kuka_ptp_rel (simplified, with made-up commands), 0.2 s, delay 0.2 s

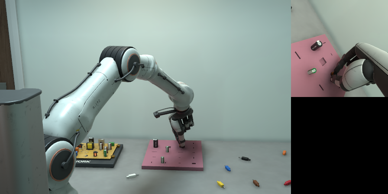R joints 26 52 67 28 31 -83, 822 -299 43, 10 -24 -96, 96 29 2, 0, tips 30 50 177, 31 81 177, 8 57 91, -14 53 83, -30 54 77. Torso joints 487. Base. Camera -658 -344 593, 96 14 -23, 13 -99 -3

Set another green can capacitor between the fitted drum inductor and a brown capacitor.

PTP_REL {A1 0.00, A2 0.03, A3 -0.04, A4 -0.05, A5 0.02, A6 0.04}
GRIP(5.4)
SET_thumb({thumb_x 3.5, thumb_y -25.8, thumb_z 4.8})
SET_index({index_x 1.1, index_y 18.4, index_z 4.7})
